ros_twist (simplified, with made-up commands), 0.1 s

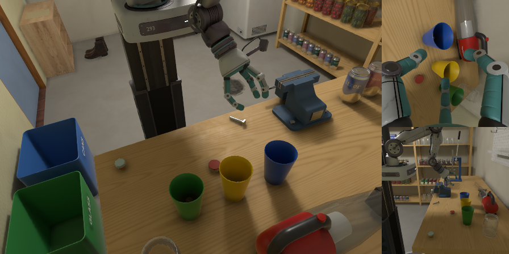R 423 145 226, 65 26 -71, 65 -67 35, 60, tips 0 -36 123, 32 18 123, -32 18 123. Camera 838 -158 609, -69 22 -69, 37 93 -7

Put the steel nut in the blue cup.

twist: {linear: {x: -0.002, y: -0.002, z: -0.014}, angular: {x: 0.00, y: 0.00, z: 0.00}}
gripper: {position: 0.060}
thumb: {thumb_x: 0.000, thumb_y: 0.000, thumb_z: 0.000}
index: {index_x: 0.000, index_y: 0.000, index_z: 0.000}
middle: {middle_x: 0.000, middle_y: 0.000, middle_z: 0.000}
